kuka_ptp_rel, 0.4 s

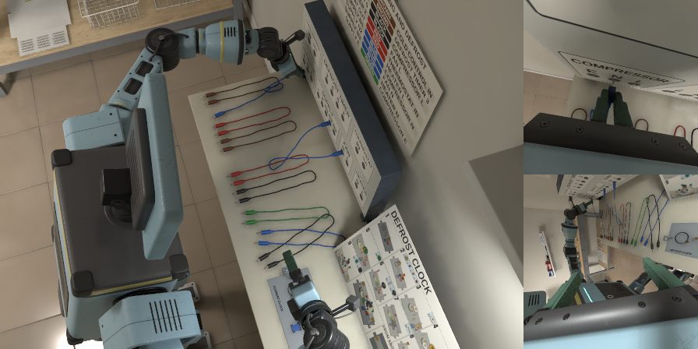R joints -17 109 53 110 -23 65 -165, 406 -232 388, 2 84 -55, 23 -54 -81, 110. L joints 106 58 -93 71 84 -54 15, 654 473 121, 49 -2 -87, -1 -100 2, 11. Torso joints 458. Base. Camera 257 -527 1623, 10 41 -91, 96 -29 -2

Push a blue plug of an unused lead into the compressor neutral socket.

R: PTP_REL {A1 -0.29, A2 0.36, A3 0.00, A4 -0.36, A5 0.17, A6 -0.05, A7 -0.25}
L: PTP_REL {A1 -0.50, A2 -2.47, A3 0.58, A4 -4.21, A5 1.08, A6 0.00, A7 -2.14}
L: GRIP(0.2)
SET_base({forward -0.3, left 0.0, turn_left 0.03})
